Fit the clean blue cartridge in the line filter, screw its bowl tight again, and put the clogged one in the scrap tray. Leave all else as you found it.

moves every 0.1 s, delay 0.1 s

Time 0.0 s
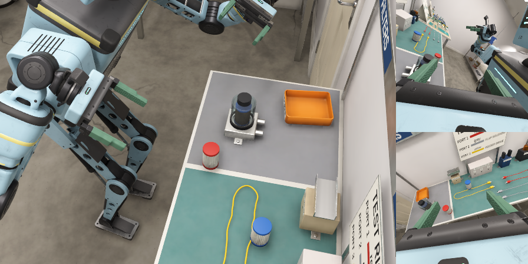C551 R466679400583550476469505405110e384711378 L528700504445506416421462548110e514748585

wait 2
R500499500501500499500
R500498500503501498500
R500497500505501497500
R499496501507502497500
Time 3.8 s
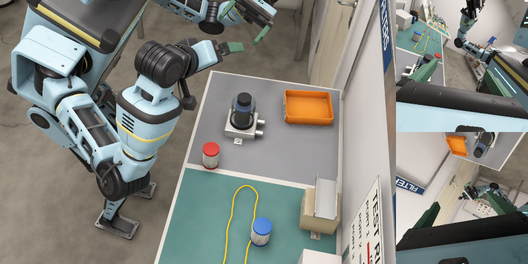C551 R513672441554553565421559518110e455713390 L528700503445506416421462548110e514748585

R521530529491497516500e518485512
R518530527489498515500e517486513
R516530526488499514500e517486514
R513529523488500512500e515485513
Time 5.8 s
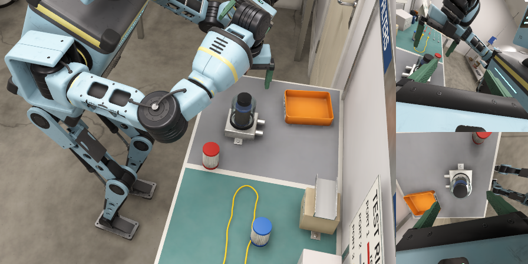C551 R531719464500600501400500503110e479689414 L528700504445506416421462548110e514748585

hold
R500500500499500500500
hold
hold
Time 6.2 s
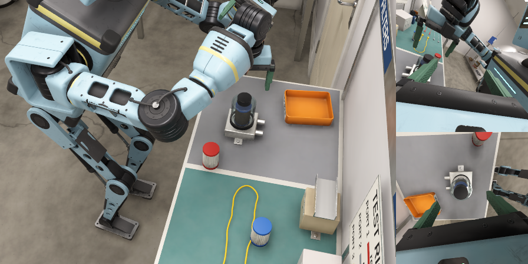C551 R531719464500600500400500504110e479689414 L528700503445506416421462548110e514748585

hold
R501512498500506500500e497499496 L499504512503497496500
R502523496500511500493e495500492 L498508525507494493500
R501531496500514500500e494501490 L497511534510492490500
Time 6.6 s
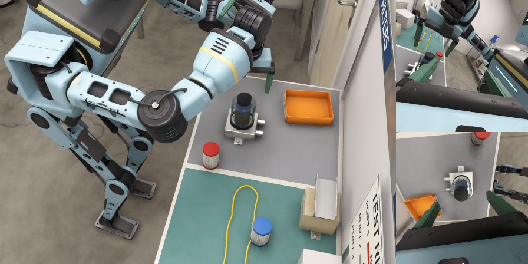C551 R531722463500600500400500510110e479689414 L527700507448511415418464545110e513748587

R501535497501516500486e496505492 L496514538511491489500
R501532498501515500500 L496512541511491488500
R500531499500514500496 L497514541512491488500
R501523500500510500500 L497513540512491488500
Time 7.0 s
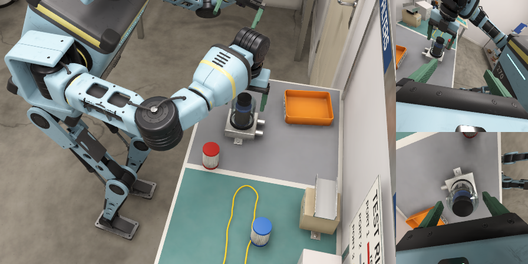C551 R531736462499600500405499531088e477691410 L526706524464532413408472528110e509746605

R500515500500507500469 L497512542512490488500
R500507500 L497512542511491489500
L497513541511491489500
L499512539511491489500e475494529
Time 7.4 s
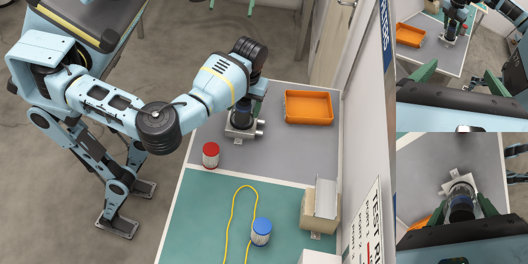C551 R531742462499600500408499539069e477695410 L524712544486554417401488508110e498740628

L499510536510492490500
L499508527508494493500
L500505517505496496500
L501503508503499498500
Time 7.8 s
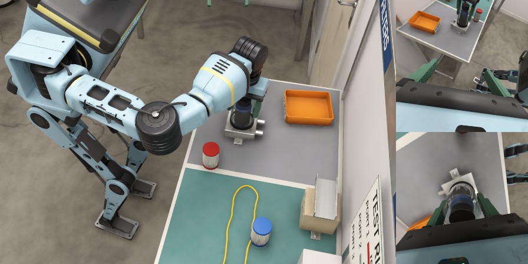C551 R531742462499600500408499539069e477695410 L524715556500563423400499499110e491739634

L501501503501500499500
hold
L500500499
R502502499500498499500
R501502499500489500500
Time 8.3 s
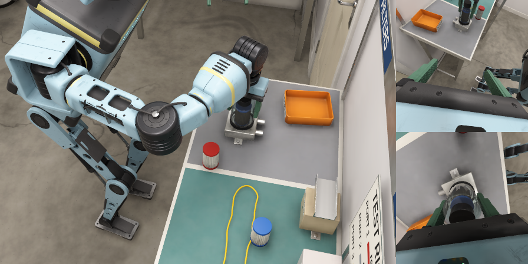C551 R531742462499600500408499539069e477695410 L524715557502564423400500498110e489739635

R501502500500477500500
R501502500500463500500
R500501500500452500500
R500501500500448500500
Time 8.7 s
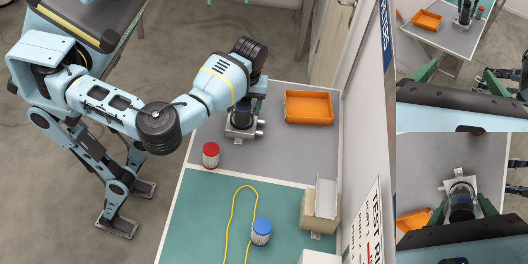C551 R531742462500600500400500501069e477695410 L524715557502564423400500498110e489739635

R500501500500448500500
R499501500500448501500
R499501500500448501500
R499501500500448501500
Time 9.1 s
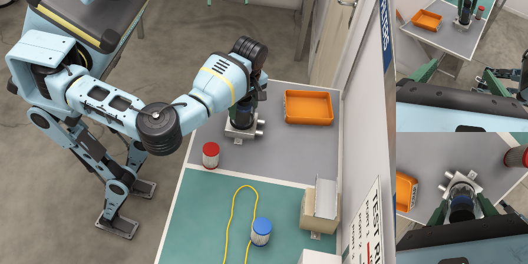C551 R531742462500600500421500439069e477695410 L524715557502564423400500498110e489739635

R499501500500449501500e500498500
R498501500500448501500
R498501499500449501500
R498501499499448501500
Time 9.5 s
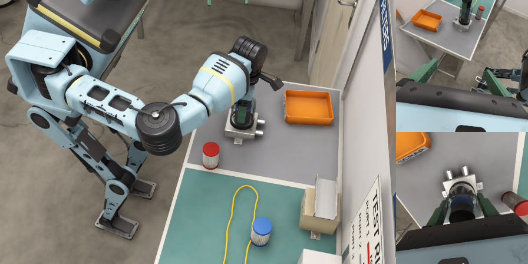C551 R532741463501600501495501400069e477695410 L524716557502564423400500498110e489739635

R498501499499448501500
R498501499499449501500
R498501498499449501500
R499501498499448501500
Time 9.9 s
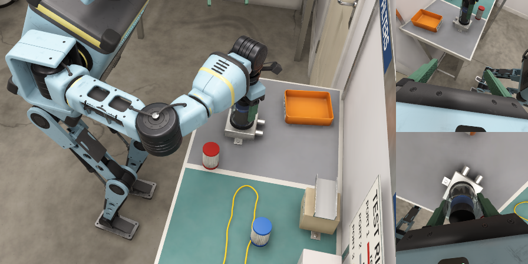C551 R532741463501600501565500424069e476695410 L524715557502564423400500498110e489739635

R499501498498448501500e500497501
R499501498498449501500
R499501498498449501500
R499501498498449501500
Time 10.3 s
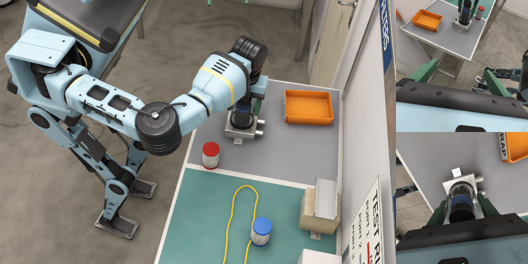C551 R531741463500600501598500481069e476695410 L524715557502564423400500498110e489739635

R500501498498452501500
R500501498499469501500
hold
hold
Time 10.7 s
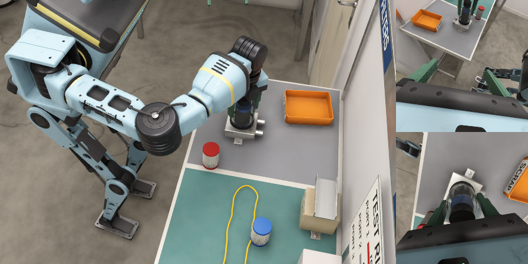C551 R531741463500600501590499543069e476695410 L524715557502564423400500498110e489739635

hold
R500502498498498500514
R500502498498500500500
R500501498499519501500
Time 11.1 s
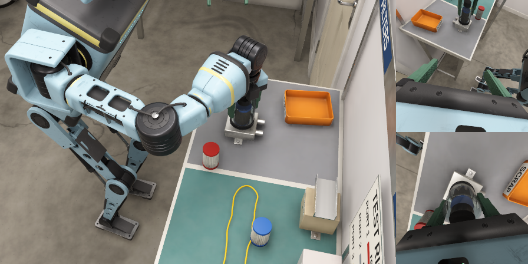C551 R531742462500600500590500544083e476695410 L524715557502564423400500498110e489739635

R500499500500540500500
R500499501500549499500
R500499500500551500500
R500499500500552500500e501496501
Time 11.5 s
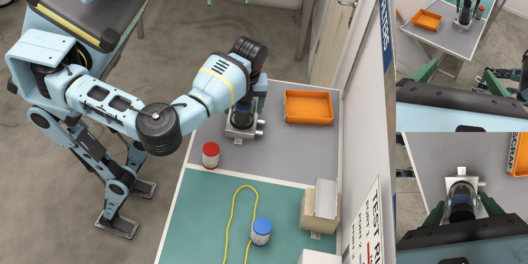C551 R531742463500600500599500489083e477695410 L524715557502564423400500498110e489739635

R500500500500552500500
R500500501500552499500
R500500500500552499500
R500500500500551500500
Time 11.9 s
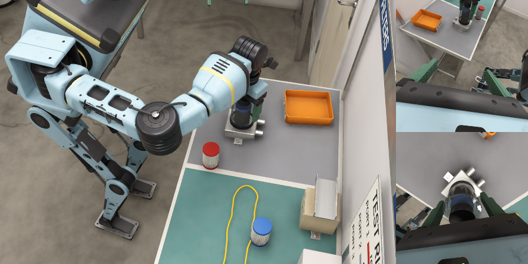C551 R531741463500600501554500416083e477695410 L524715557502564423400500498110e489739635

R500500500500551500500
R500500500500552500500
R500500500500552500500
R500500500500552500500
